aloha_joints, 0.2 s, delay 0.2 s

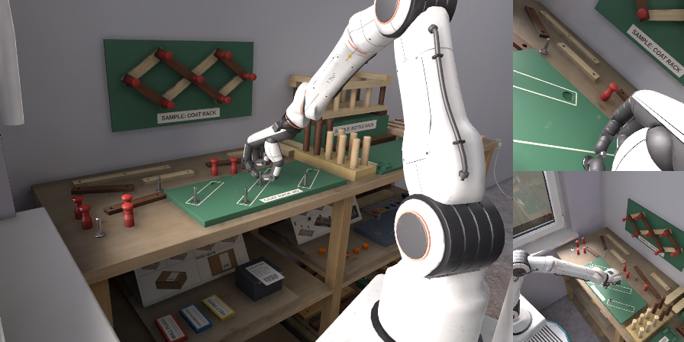R joints 34 20 107 40 31 -77, 627 -273 33, 4 0 -100, 100 -5 4, 0, tips 24 50 154, 26 80 157, 9 63 91, -15 60 82, -31 59 74. Torso joints 371. Base. Camera -38 579 444, 59 -74 -34, -77 -63 3
[0.597, 0.345, 1.860, 0.692, 0.538, -1.349, 0.00, 0.024, 0.050, 0.154, 0.026, 0.080, 0.157, 0.009, 0.063, 0.091, -0.015, 0.060, 0.082, -0.031, 0.059, 0.074, 0.371, 0.000, 0.000, 0.000]

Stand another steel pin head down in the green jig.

[0.578, 0.315, 1.836, 0.599, 0.570, -1.250, 0.09, 0.024, 0.043, 0.154, 0.025, 0.089, 0.157, 0.009, 0.063, 0.100, -0.013, 0.056, 0.087, -0.030, 0.056, 0.081, 0.371, 0.000, 0.000, 0.000]
